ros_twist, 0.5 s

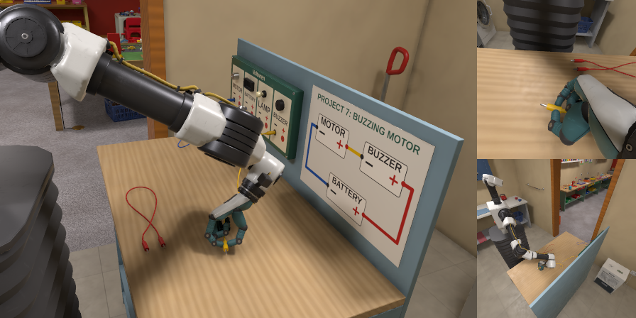R 94 -506 837, -49 8 -87, 17 99 0, 1, tips 18 35 106, 19 56 108, 7 45 63, -10 41 57, -22 41 52. Base. Camera -640 -351 1464, 87 -21 -45, -21 -98 5

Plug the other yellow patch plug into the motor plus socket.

twist: {linear: {x: 0.002, y: -0.001, z: 0.079}, angular: {x: 0.00, y: 0.00, z: 0.00}}
gripper: {position: 0.000}
thumb: {thumb_x: 0.000, thumb_y: -0.002, thumb_z: 0.002}
index: {index_x: 0.000, index_y: 0.002, index_z: 0.002}
middle: {middle_x: 0.000, middle_y: 0.000, middle_z: 0.000}
ring: {ring_x: 0.000, ring_y: 0.002, ring_z: -0.001}
little: {little_x: 0.000, little_y: 0.000, little_z: 0.000}
cmd_vel: {linear: {x: 0.000, y: 0.000}, angular: {z: 0.000}}
